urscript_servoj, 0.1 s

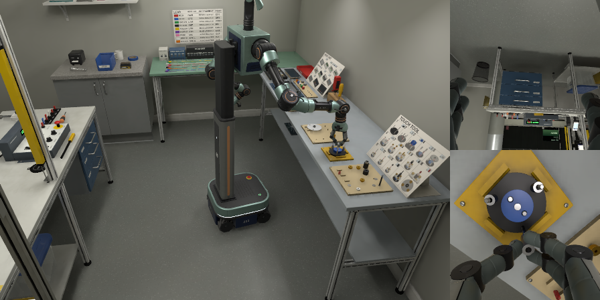R joints 1 51 79 47 -80 43, 423 -580 951, 6 -8 -99, 62 -77 10, 0, tips 0 -10 145, 12 7 146, -12 8 147. L joints -41 7 102 1 -111 84, -28 298 848, -76 10 -65, -14 -99 0, 126, tips 0 75 145, 12 -74 147, -12 -74 147. Torso joints 887. Base. Camera -720 -1947 1964, 25 80 -54, 95 -30 -1
servoj([0.0184, 0.8953, 1.3712, 0.8283, -1.3927, 0.7465]) # right
rq_move(254) # right
set_thumb([0.000, -0.010, 0.145]) # right
set_index([0.012, 0.007, 0.146]) # right
set_middle([-0.012, 0.008, 0.147]) # right
servoj([-0.7097, 0.1295, 1.7852, 0.0254, -1.9386, 1.4673]) # left
rq_move(0) # left
set_thumb([0.000, 0.075, 0.145]) # left
set_index([0.012, -0.074, 0.147]) # left
set_middle([-0.012, -0.074, 0.147]) # left
set_torso([0.887])
set_base([0.000, 0.000, 0.0000])

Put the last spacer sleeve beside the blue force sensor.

servoj([0.0285, 0.8672, 1.3410, 0.8005, -1.3770, 0.7283]) # right
rq_move(255) # right
set_thumb([0.000, -0.003, 0.142]) # right
set_index([0.012, 0.003, 0.145]) # right
set_middle([-0.012, 0.000, 0.143]) # right
set_base([0.000, 0.000, 0.0001])
